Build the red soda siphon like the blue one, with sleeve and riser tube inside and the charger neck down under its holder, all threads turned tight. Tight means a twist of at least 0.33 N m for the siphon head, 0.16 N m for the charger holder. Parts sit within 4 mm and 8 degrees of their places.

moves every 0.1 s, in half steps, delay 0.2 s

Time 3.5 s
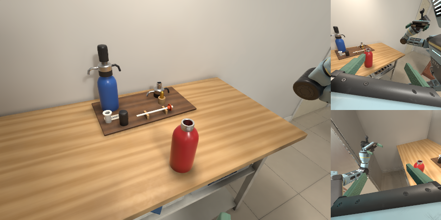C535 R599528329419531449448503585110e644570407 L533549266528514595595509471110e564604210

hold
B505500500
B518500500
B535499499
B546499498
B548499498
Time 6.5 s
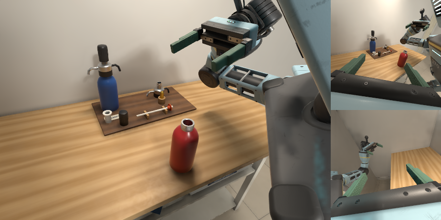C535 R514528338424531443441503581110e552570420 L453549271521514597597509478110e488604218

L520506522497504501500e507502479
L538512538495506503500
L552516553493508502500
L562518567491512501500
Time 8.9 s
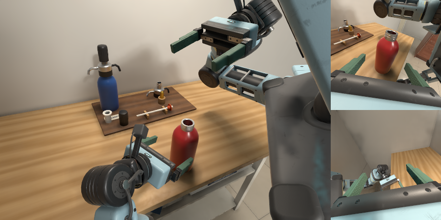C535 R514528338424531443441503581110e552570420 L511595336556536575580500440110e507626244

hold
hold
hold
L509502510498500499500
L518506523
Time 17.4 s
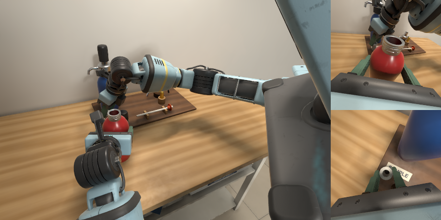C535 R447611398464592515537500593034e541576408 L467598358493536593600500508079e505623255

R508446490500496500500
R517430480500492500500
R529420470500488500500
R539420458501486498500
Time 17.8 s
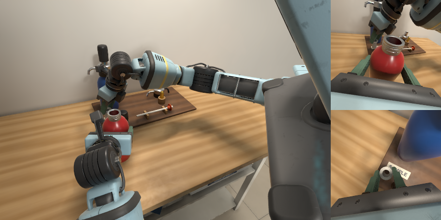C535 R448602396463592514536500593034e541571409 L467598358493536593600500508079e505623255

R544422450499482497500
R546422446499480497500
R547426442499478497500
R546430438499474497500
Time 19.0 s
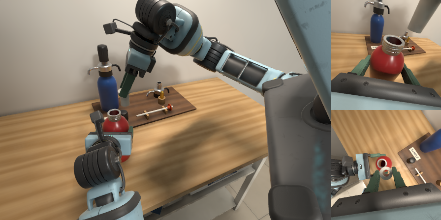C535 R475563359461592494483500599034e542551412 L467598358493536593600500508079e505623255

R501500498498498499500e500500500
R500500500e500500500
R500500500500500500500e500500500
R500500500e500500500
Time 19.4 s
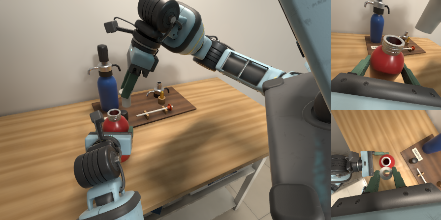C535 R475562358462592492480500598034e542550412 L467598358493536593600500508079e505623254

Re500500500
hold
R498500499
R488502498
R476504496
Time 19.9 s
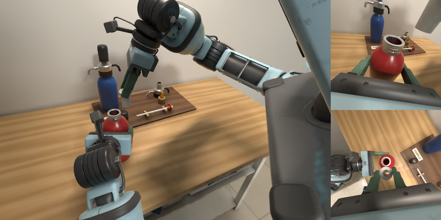C535 R475562358462592492480500598034e542550412 L467598358493536593600500508079e505623254

R466506495
R461508495
R470512496501500503500
R482516498
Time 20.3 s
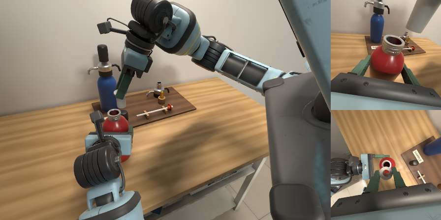C535 R470563357462592492480500598034e539550408 L467598358493536593600500508079e505623254

R492516497
R498516499
R500520500
R502524501
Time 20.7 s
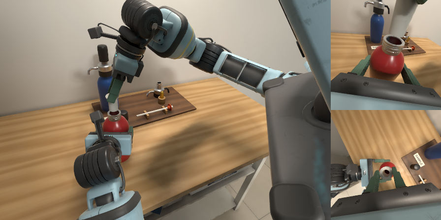C535 R466566356461592493480499598034e538552408 L467598358493536593600500508079e505623254

R502530501
R500538500
R500534500
R500526500
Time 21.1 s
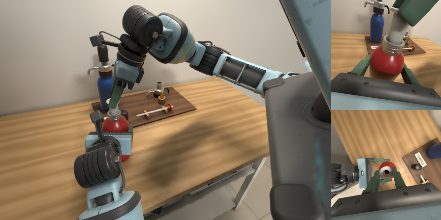C535 R466572356461592493480499598034e539556409 L467598358493536593600500508079e505623254

R500516500
hold
R500502500
hold
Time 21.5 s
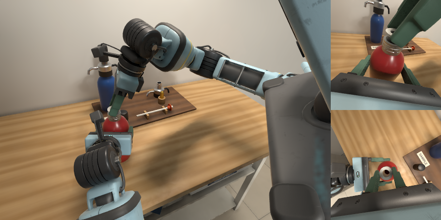C535 R466577356461592493480499598034e540558409 L467598358493536593600500508079e505623254

hold
R500500500500500500517
hold
hold
hold
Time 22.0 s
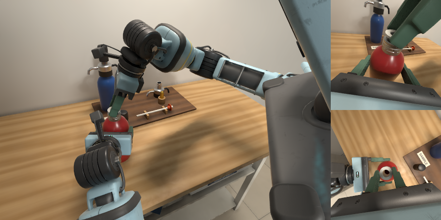C535 R466577356461592493480499598044e540558409 L467598358493536593600500508079e505623254

R500492500
R501478503498502499500
R508468513494514498477
R523470531485534493500
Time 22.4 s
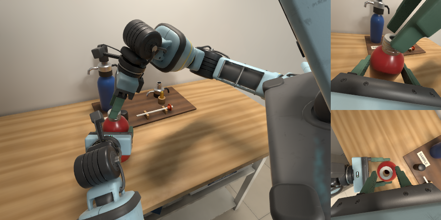C535 R466576356461592493480500598051e539557409 L467598358493536593600500508079e505623254

R535480548480550491500
R539492553476558490500
R540502556477562488500
R542504556477562488500
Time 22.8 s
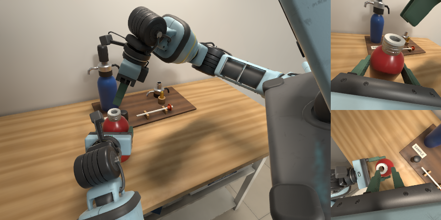C535 R472571364463593493508511599028e545557415 L467598358493536593600500508079e505623254

R543506555477562488500
R540508556477564488500
R541512554479564489500e551496536
R541516554479564487500e556490536
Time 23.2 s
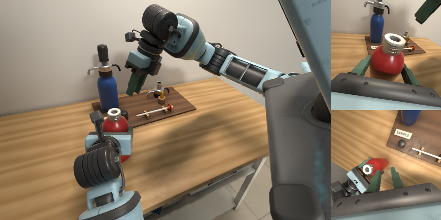C535 R481572376467594492553525581028e554559422 L467598358493536593600500508079e505623254

R542518556479564487500e553498531
R540520556480562489500
R542526556480564489500
R542528556483564488500
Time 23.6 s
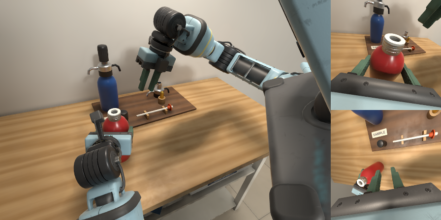C535 R490575388472596492586529542028e566559429 L467598358493536593600499508079e505623254

R540534556483564488500
R541538554483564488500
R542542556483564488500
R540546556486564487500
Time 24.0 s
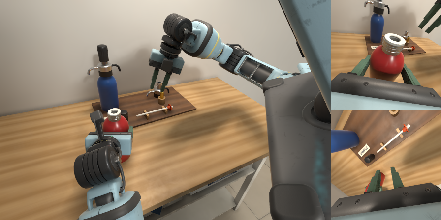C535 R498582400475597492597524493028e578563434 L467598358493536593600500508079e505623254

R540552556486564487500
R540558558487564487500
R540562558487564489500
R538564555489562490500
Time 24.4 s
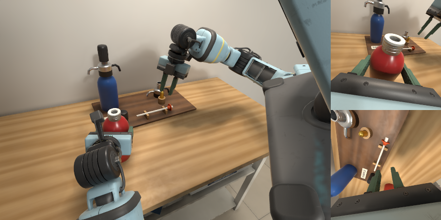C535 R507593412480598491584512446028e590566436 L467598358493536593600499508079e505623254

R533556547491552490500
R521538530494534492500
R511522516497518495500
R506510508499508497500
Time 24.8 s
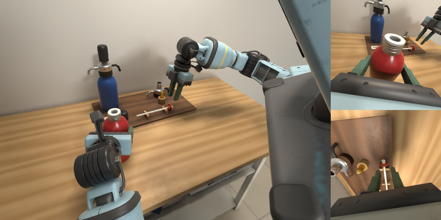C535 R515605423484598491555501416028e599567437 L467598358493536593600500508079e505623254

R503504503500504500500
hold
hold
hold
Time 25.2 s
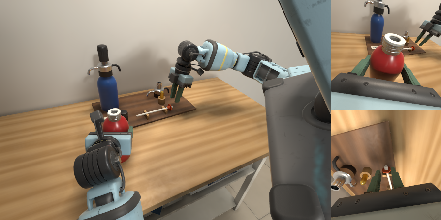C535 R516607425485598491549500413028e600568437 L467598358493536593600500508079e505623254

R496510499
R494522498500502500500
R492534497
R493536496
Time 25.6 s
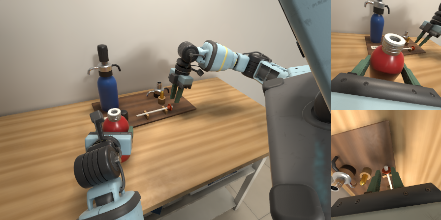C535 R515610425484598491549500413028e600568437 L467598358493536593600500508079e505623254

R495532496
R496524499
R498514499
R500506500
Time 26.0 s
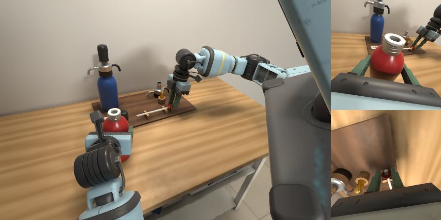C535 R514616424484598491549500413028e599571437 L467598358493536593600500508079e505623254

R500502500
hold
R500500500500500500480
hold
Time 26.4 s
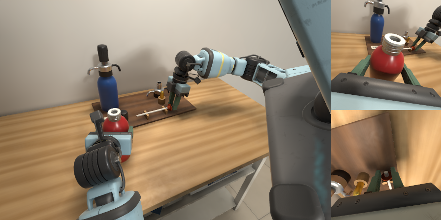C535 R514617424484598491549500413028e599571437 L467598358493536593600500508079e505623254

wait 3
R500500500500500500496
hold
hold
R500486500
R500468500
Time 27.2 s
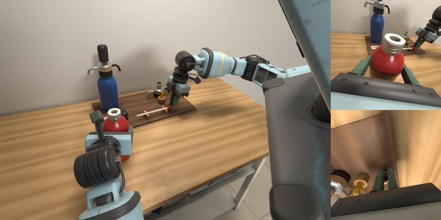C535 R514617424484598491549500413011e599571437 L467598358493536593600500508079e505623254

R497450497499496502500
R494436492501488504500
R487420483504470514500
R481412470506452521500
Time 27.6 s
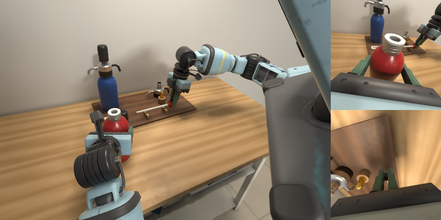C535 R514609424484598491551500414011e598569437 L467598358493536593600500508079e505623254

R476410464510442527500
R472410463511440529500
R471414461513440530500e483482501
R471418461515442530500e481480500
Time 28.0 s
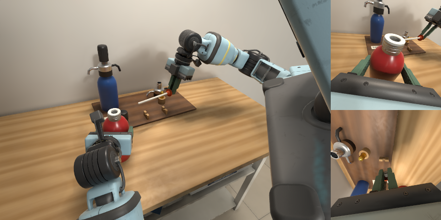C535 R509590417471595488577515438011e596565437 L467598358493536593600500508079e505623254

R471422461519444532500
R471424461521444532500
R470430458523446533500
R468434458526448534500
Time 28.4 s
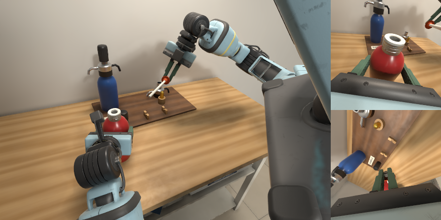C535 R503573409456589484589540478011e591562437 L467598358493536593600500508079e505623255

R468438458528448535500
R466440457530450537500
R465442454531452538500
R465446452534454537500
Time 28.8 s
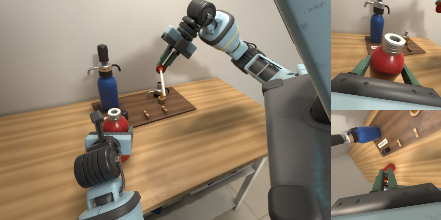C535 R496558399442579481576561522011e585560436 L467598358493536593600500508079e505623255

R463450452534458537500
R463454452535460539500e477496494
R462458449539462541500
R461460447541464541500
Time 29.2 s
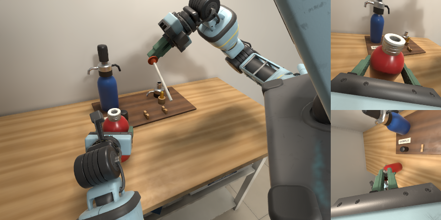C535 R489547389428566478543567560011e578559434 L467598358493536593600500508079e505623255

R460464444542466544500
R460466442542468544500
R460470438542472544500
R457472435544476544500
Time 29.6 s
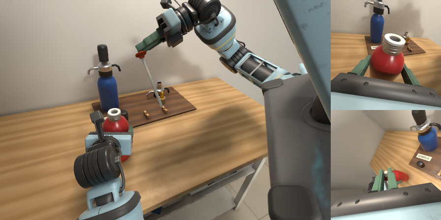C535 R480538377416549475504552586011e571559432 L467598358493536593600500508079e505623255

R455472432544480544500e456500479
R457474433542484544500e457498477
R470480445531490534500
R482490466520494522500
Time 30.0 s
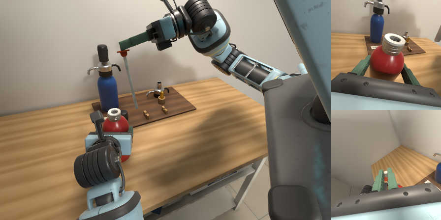C535 R470532363408529473477517596011e561560427 L467598358493536593600500508079e505623255

R491494484511496512500
R496498494
R499500497499500502500
hold
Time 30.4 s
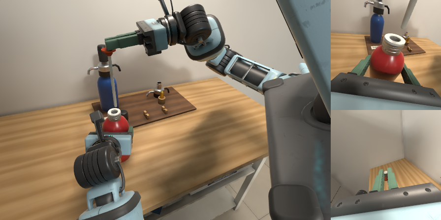C535 R467530356406519472472500596011e558560425 L467598358493536593600500508079e505623255

R500500500
hold
hold
R499506497
R496512494
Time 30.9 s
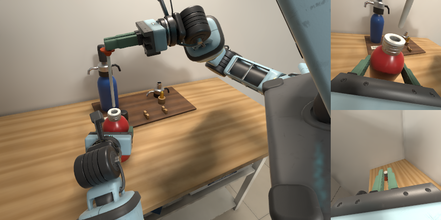C535 R467530356406518472472500596011e558561425 L467598358493536593600500508079e505623255

R497520495
R501524498
R500538500
R500554500
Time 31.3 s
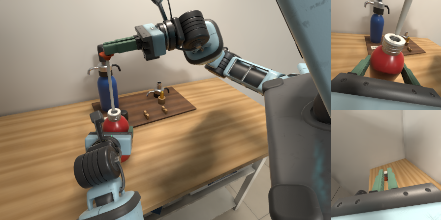C535 R466534355406518472472500596011e558563425 L467598358493536593600500508079e505623255

R500566500e517538506
R503572499e521540507
R503574499
R500576500
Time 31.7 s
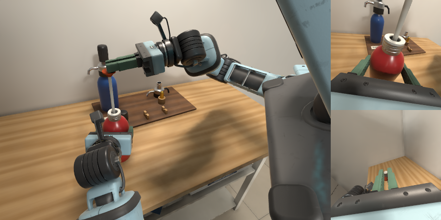C535 R466547355406518472472500596011e561571426 L467598358493536593600500508079e505623255

R500574500
R501572498e520540498
R501556498
R500538500
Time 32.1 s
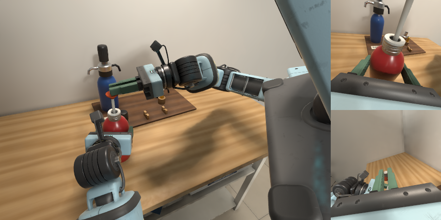C535 R466563355406518472472500596011e565581426 L467598358493536593600500508079e505623255

R500520500
R500508500
hold
hold
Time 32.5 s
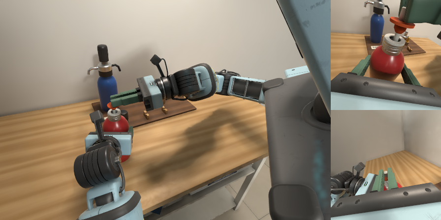C535 R466569355406518472472500596011e567585425 L467598358493536593600500508079e505623255

hold
R499504504
R499510508
R499516508
R499518504
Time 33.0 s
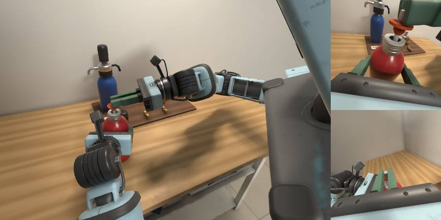C535 R466570356406518472472500596011e568585425 L467598358493536593600500508079e505623254

R500518500
R501516498
R501510498
hold
